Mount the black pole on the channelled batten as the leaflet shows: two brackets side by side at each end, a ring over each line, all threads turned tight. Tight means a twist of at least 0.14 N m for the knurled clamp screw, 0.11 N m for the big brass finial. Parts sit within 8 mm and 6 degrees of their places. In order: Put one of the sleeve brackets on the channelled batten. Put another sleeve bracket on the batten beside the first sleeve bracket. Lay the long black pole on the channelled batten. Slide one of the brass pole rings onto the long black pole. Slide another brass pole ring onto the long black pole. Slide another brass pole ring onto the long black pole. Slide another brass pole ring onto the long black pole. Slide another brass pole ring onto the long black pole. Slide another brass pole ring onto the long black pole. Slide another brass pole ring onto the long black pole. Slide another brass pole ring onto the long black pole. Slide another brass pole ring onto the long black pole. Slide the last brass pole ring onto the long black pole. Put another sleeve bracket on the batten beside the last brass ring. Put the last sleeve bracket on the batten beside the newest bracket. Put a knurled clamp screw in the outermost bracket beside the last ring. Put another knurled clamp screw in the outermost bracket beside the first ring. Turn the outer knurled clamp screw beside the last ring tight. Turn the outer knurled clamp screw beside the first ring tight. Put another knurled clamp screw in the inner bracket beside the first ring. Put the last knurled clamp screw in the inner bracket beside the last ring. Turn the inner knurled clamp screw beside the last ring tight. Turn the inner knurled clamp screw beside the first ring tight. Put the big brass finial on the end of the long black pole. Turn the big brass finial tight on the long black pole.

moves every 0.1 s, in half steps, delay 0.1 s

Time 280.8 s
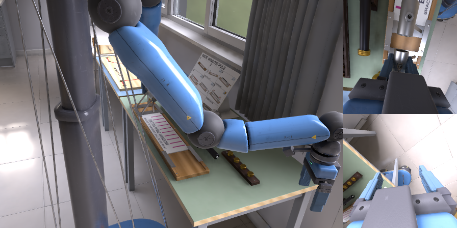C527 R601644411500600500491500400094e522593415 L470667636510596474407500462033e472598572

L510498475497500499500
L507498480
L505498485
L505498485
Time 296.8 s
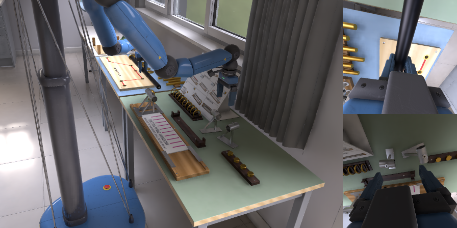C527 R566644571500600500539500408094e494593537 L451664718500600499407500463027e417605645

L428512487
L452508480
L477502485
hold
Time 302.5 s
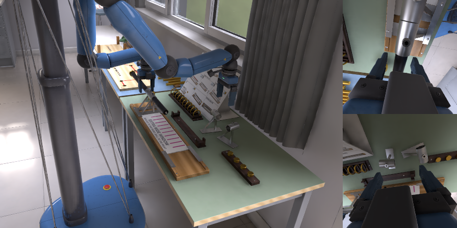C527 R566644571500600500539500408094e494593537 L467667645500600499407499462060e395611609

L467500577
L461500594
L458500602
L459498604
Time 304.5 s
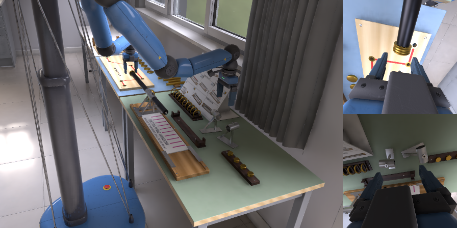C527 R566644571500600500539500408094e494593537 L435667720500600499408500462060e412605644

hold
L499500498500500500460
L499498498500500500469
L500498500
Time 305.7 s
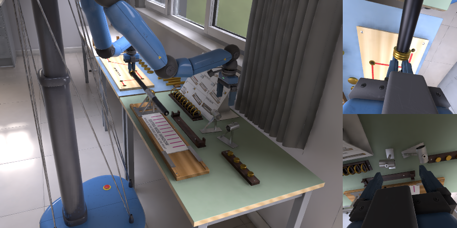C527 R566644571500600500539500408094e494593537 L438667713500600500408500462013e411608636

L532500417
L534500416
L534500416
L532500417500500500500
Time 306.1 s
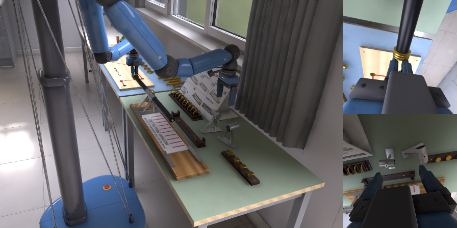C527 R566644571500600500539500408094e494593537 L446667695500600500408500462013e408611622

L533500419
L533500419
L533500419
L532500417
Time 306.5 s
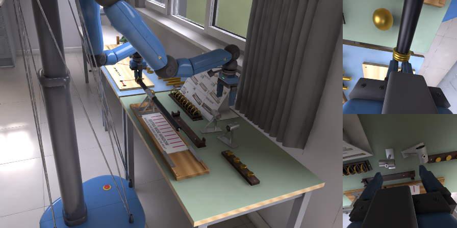C527 R566644571500600500539500408094e494593537 L453667677500600500408500462013e403611613

L533500419
L533502419
L533502419
L530502428
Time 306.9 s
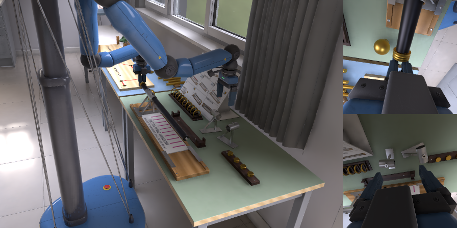C527 R566644571500600500539500408094e494593537 L460667659500600500408500462013e397611609

L523500444
L516502459
L513502472
L508504482
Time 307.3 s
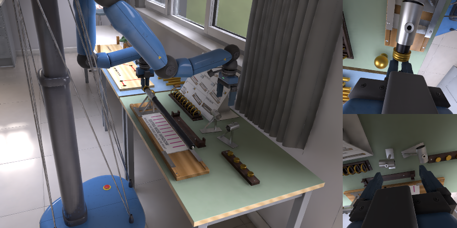C527 R566644571500600500539500408094e494593537 L465667647500600500408500462013e395611609

hold
hold
hold
L496480512
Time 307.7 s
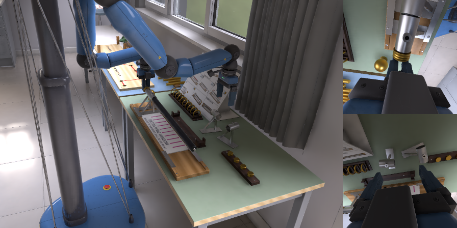C527 R566644571500600500539500408094e494593537 L466667645500600500408500462013e395611609

L493458520
L496446519500496500500
L503450514500492500509
L515472518501482497500
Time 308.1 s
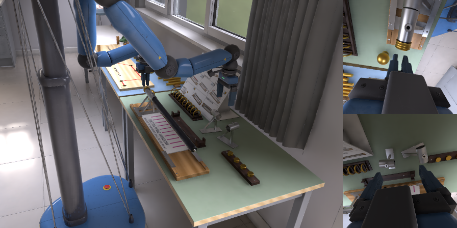C527 R566644571500600500539500408094e494593537 L465657649500600500409500459013e397611609

L527494526500470496500
L543510539500456496500
L553518548502444493500
L556520551501438491500
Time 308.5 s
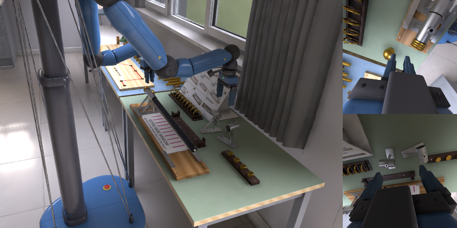C527 R566644571500600500539500408094e494593537 L474658657504600501426504433022e405611614

L557518553501438491500
L555518554498436490500
L555518554498436490500
L557518553498436490500
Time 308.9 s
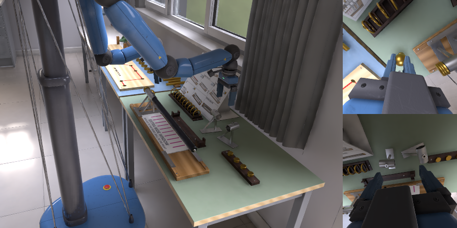C527 R566644571500600500539500408094e494593537 L486662669510599503466507406022e415610621

L557518553496438489500
L556518551495438487500
L554516550496440489500
L546514542496448491500
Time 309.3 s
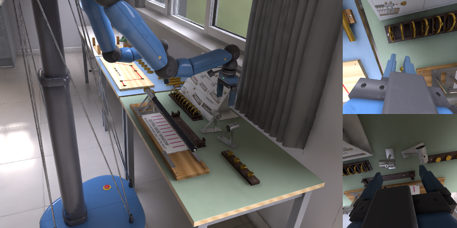C527 R566644571500600500539500408094e494593537 L499667680516599506513504401022e425607629

L537512535496458491500
L526508524497470493500
L517504517498480494500
hold
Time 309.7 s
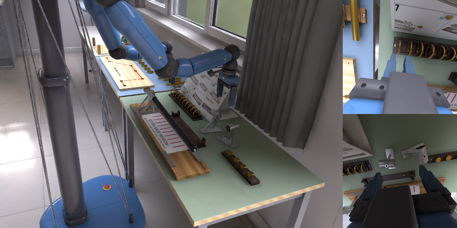C527 R566644571500600500539500408094e494593537 L505669686519598508537500407022e430605634

L503500501500498500500
hold
hold
L501520502
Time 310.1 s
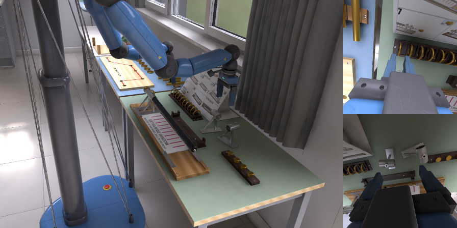C527 R566644571500600500539500408094e494593537 L506669686519598508538500408022e431604634

L503538503
L508544503
L508542505
L508538503
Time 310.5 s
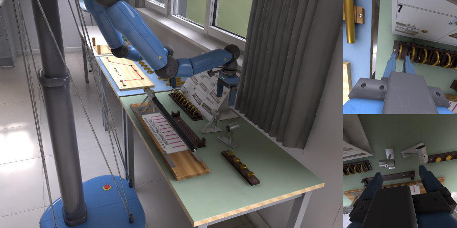C527 R566644571500600500539500408094e494593537 L507678687519598508538500408022e433603636

L505530502499500498478
L503516501
hold
hold
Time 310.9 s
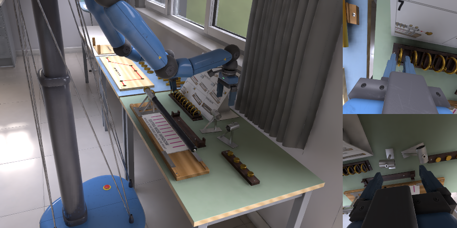C527 R566644571500600500539500408094e494593537 L508682688520598507538499408009e435602637

hold
hold
R498500501502502499470 L499496498
R487500501508510503500 L494474496
R475500501516520507500 L489450494
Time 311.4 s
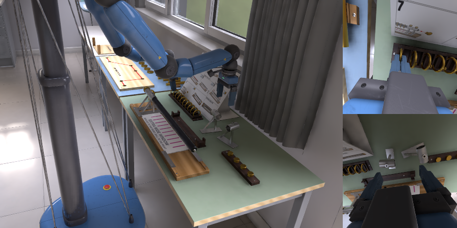C527 R566644571500600501537501407093e493594536 L508681687520598507538499408006e434603636

R460500502528532511500 L480428486497500499500
R446498506538544515500 L470414473495500498500
R436498506544552519500 L470412449486500492500
R432498507546554525500 L474418428474500489500
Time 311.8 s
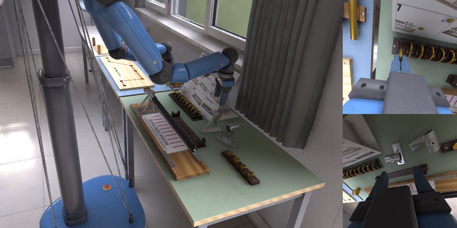C527 R556644572494597525509525404064e484601528 L503665683522598505538496408006e425607630

R432496507545554534500 L484434408464500484500
R434496506545550538500 L491448392456500481500
R434496506544546543500 L496460384451500478500
R434494506544544547500 L501466380446500478500
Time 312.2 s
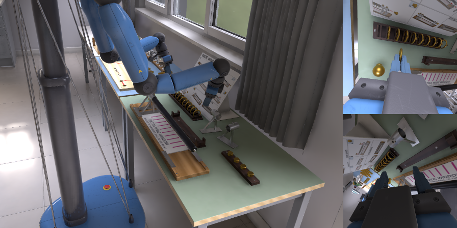C527 R541643573488580559463552423064e470608519 L500651662534592479536467413006e417610624

R433492504543540550500 L504472378446500478500
R433490504542536554500 L506476378446500478500
R434490502541530557500 L508478377446500478500
R434490502540526560500 L508480377445500479500
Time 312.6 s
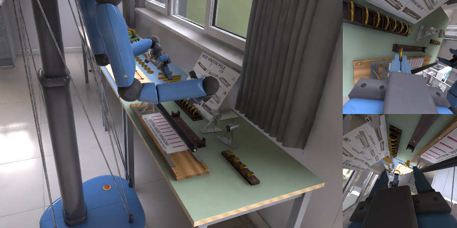C527 R527641574483550585424548456064e456611515 L501646636548570447528431433006e409611617

R436490501538520560500 L509482379447502480500
R440490500538514558500 L510484381447502480500
R450492498533508552500 L508486383450502481500
R459492499527506541500 L507486386452502482500
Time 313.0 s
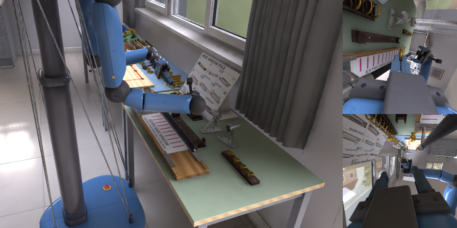C527 R513640574481516597404518479064e446611514 L503642610555537425514408464006e401611612

R471494498518504530500 L508486392455502483500
R480498499512502519500 L506488405460500485500
R491498499505500509500 L505492429470500488500
L503496452480500493500
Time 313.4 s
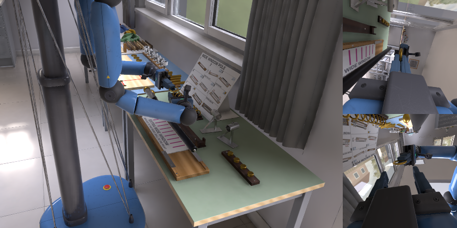C527 R508639573482500598402500482064e443611513 L504639588557507418502400494006e399611612

L501498476
hold
hold
R493498522
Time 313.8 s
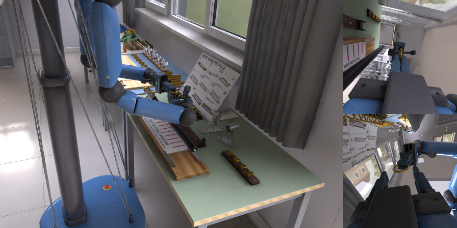C527 R508639573482500598402500482064e443611513 L505638583557500418500400500005e399611612

R489498543
R489498549
R492498542502500499481 L500500500
R496500523
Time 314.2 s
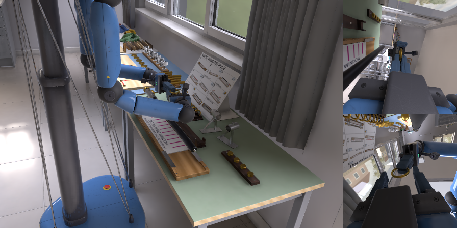C527 R506638582482500598402500482064e442611513 L505638583557500418500400500005e399611612

hold
hold
hold
hold
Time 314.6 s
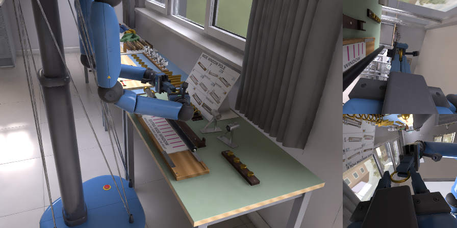C527 R505638584482499598402501482051e442611513 L505638583557500418500400500006e399611612

R500500500500500500493 L500500500500500500516
R500500500500500500504
hold
hold
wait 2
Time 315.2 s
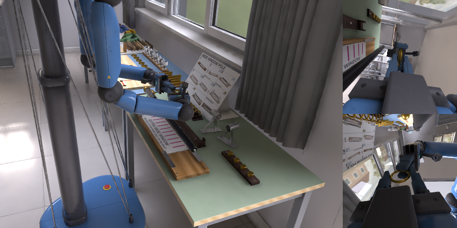C527 R505638584482499598402501482050e442611513 L505638583557500418500400500022e399611612

R500498496 L497500503
R508498476497500499500 L488502524503500501500
R517500450493502498500 L482506548508502503500
R540502431484504491500 L488516564520502507500
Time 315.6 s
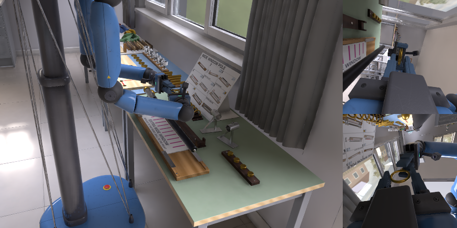C527 R507638580482501598402501482050e442611513 L503639587557502418501400498022e398611611

R558502418475506484500 L502526577532500511500
R571506411468506483500 L510536593543500518500
R572510408460506481500 L514544608554500522500
R570512404458506480500 L514548619559500524500
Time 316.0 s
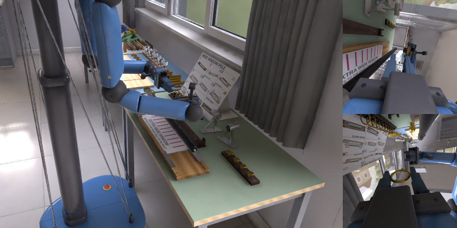C527 R519639562488522597401508486050e450611513 L503645605554529421511405472022e404611614

R567516401455504479500 L515546621559500524500
R564520400453504479500 L513544622558500523500
R563522396452504480500 L511542624558498523500
R557528392449504479500 L511542624559498524500
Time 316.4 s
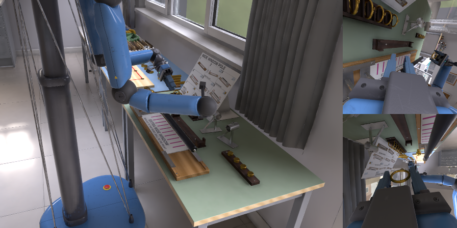C527 R534643540497554584403519485050e459610510 L506655631546568442526428436022e414610621

R553532387446502478500 L512540626559500524500
R548534385445502479500 L512538626558500523500
R542536385443502479500 L511536622558500523500
R527538393443500481500 L508530610553500520500
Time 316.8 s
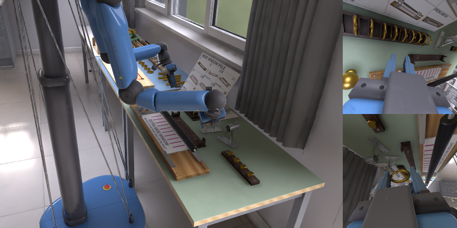C527 R545650516509581558406526477050e464609507 L508664658532592477536466413022e424608627

R509542402447500484500 L508522593545500517500
R483546417453500488500 L507516568533500513500
R461550433458500492500 L505510545523500508500
R441550458468498495500 L500504523
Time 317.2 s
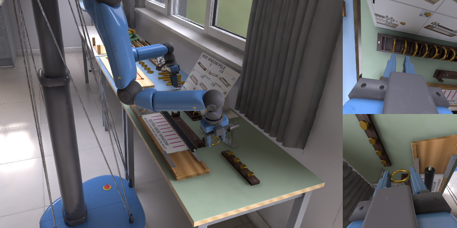C527 R544660496518595525409526468050e457610509 L509669676520598504538496408022e430605631

R429546478478498498500 L500500506
R439534491487500501500
R456522498492500501500
R478512500
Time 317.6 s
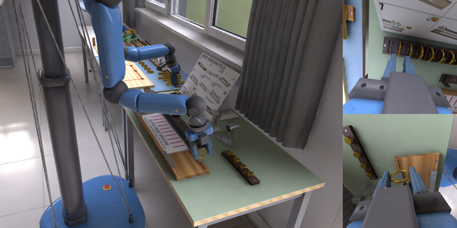C527 R531669492519598511409522464050e445611513 L509669678520598507538499407022e430605631

R494506500
hold
hold
R496498517
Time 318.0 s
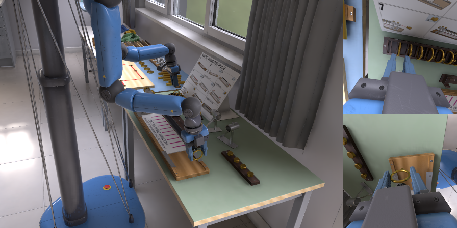C527 R530670492519598510409521463050e444611514 L509669678520598507538499407022e430605631

R490496534501498502500
R485496544
R483498550
R476498561
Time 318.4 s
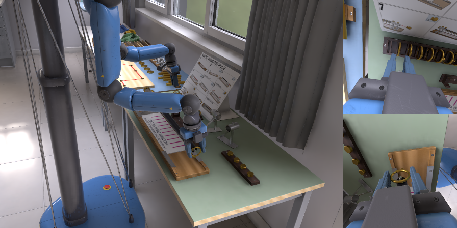C527 R527669499518598510410520462050e439611515 L509669678520598507538499407022e430605631

R469498574502498499500
R464498589
R460496601
R455496605
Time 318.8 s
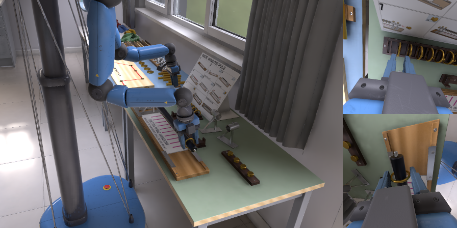C527 R520669517518598510410521462050e428610513 L509669678520598507538499407022e430605631

R455498605
R457498606
R457496606
R457496606
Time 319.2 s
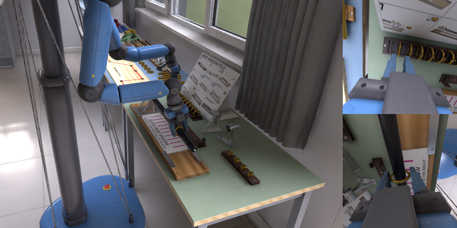C527 R510668540518598510410521462050e425609505 L509669678520598507538499407022e430605631

R456498607
R456498607
R457496606
R457496606
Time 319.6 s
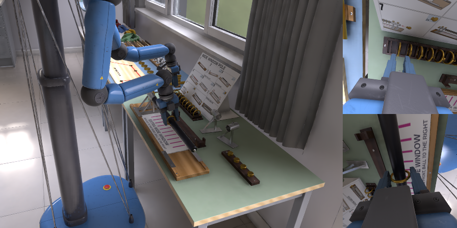C527 R500668562519598510410521462050e433610502 L509669678520598507538499407022e430605631

R456498607 L501502502
R456496609 L501518504503500501500
R457496606 L504534505
R460496601 L507542506
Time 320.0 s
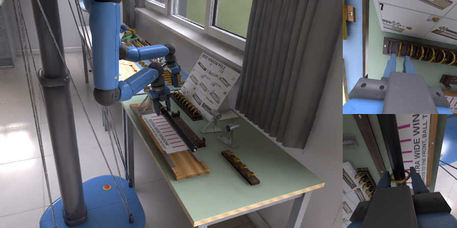C527 R491667586519598510410521462050e443611511 L509672678519598508538500407022e432605631

R463496594 L508542505
R472496573 L507538502
R482498548 L505528502
R492498523 L503516501
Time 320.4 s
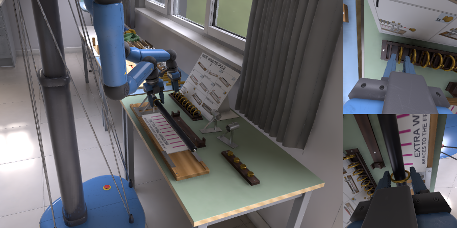C527 R484667603518598510410521462050e447611522 L511681679519598508538500407022e435603633

hold
hold
hold
R500504500
